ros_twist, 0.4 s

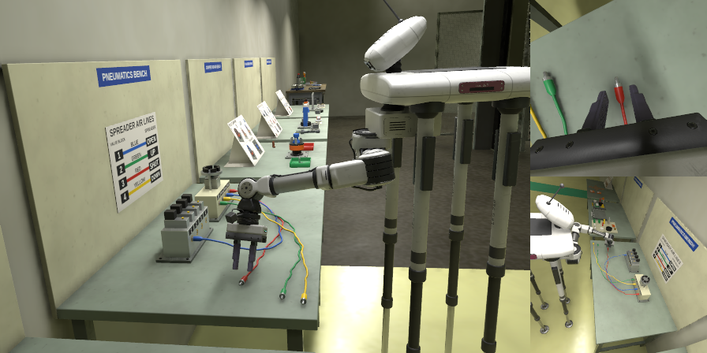R 696 352 849, 16 40 -90, 94 -35 1, 34. Base. Camera 622 1487 1420, 0 -97 -26, -100 2 -5

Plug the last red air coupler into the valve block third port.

twist: {linear: {x: -0.001, y: 0.004, z: -0.060}, angular: {x: -0.01, y: 0.02, z: 0.01}}
gripper: {position: 0.034}
cmd_vel: {linear: {x: 0.000, y: 0.000}, angular: {z: 0.000}}
